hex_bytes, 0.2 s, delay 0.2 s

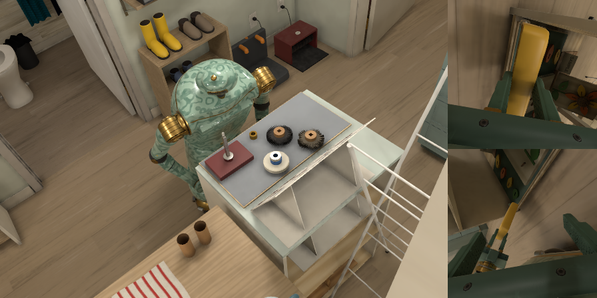R -234 1846 1212, 80 60 -6, -60 79 -8, 110. L 45 1921 1339, 41 74 -53, 46 -67 -59, 29. Base. Camera 2113, -12 76 64, 99 15 0

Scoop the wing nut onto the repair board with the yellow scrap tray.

8008008008008008000018108DE91D800800800D30800800800
